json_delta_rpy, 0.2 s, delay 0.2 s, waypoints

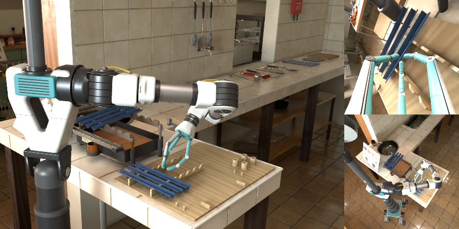R 277 -356 64, -62 35 -71, 61 -35 -71, 16, tips 0 -14 199, 12 7 199, -13 7 200. Base. Camera -1115 -669 743, 93 20 -31, 21 -98 2

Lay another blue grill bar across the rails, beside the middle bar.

{"arm": {"position": {"x": -2.8, "y": 1.5, "z": -8.6}, "thumb": {"thumb_x": 0.0, "thumb_y": -0.6, "thumb_z": 0.0}, "index": {"index_x": 0.0, "index_y": -0.1, "index_z": 0.0}, "middle": {"middle_x": 0.0, "middle_y": -0.1, "middle_z": -0.1}}, "base": {"forward": 0.5, "left": 0.4, "turn_left": 0.0}}
